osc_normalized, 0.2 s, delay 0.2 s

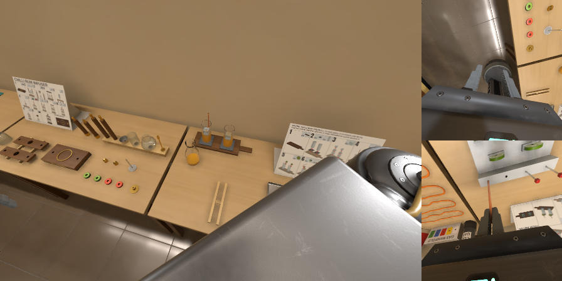R -174 -792 186, 24 -24 -94, 71 71 0, 5. L 505 394 383, 0 0 -100, 26 -96 0, 42. Base. Head -30 51. Camera 116 -38 836, 54 -31 -78, -50 -87 0

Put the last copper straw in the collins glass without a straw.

[0.034, 0.006, 0.181, 0.000, 0.000, 0.000, 1.00, 0.000, 0.000, 0.000, 0.000, 0.000, 0.000, 0.24, 0.000, 0.000, 0.000, 0.000, 0.000]
